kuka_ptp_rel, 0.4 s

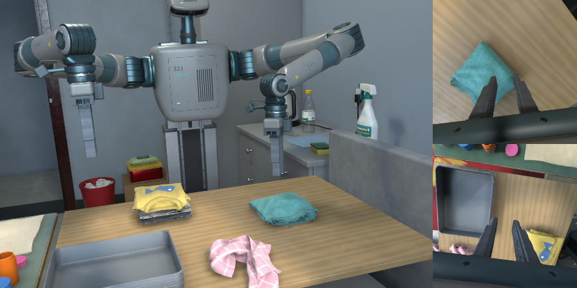R joints 103 43 -95 77 98 -95 -60, 700 -351 260, 0 0 -100, -100 -5 0, 30. L joints 104 36 -117 115 90 -67 133, 560 173 109, 6 -1 -100, -83 55 -6, 32. Torso joints 678. Base. Camera 1679 -246 478, -95 20 -23, 21 98 -5

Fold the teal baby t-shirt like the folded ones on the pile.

R: PTP_REL {A1 0.26, A2 2.16, A3 -0.24, A4 -1.04, A5 -0.33, A6 -0.39, A7 -3.20}
L: PTP_REL {A1 -2.16, A2 -1.79, A3 -0.13, A4 -0.12, A5 -3.52, A6 0.31, A7 19.18}
